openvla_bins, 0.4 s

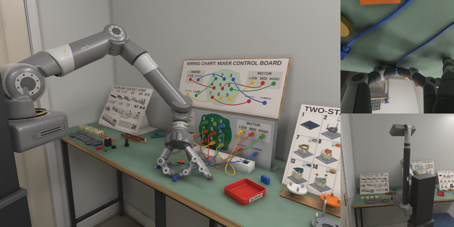R 24 231 828, -8 93 -35, 95 -3 -32, 4, tips 0 -16 158, 30 117 163, 0 11 160, -30 115 165. Base. Camera 416, -1 -98 -22

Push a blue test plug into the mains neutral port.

128 126 128 128 128 128 0 128 128 128 128 126 129 128 128 128 128 123 132 128 128 128
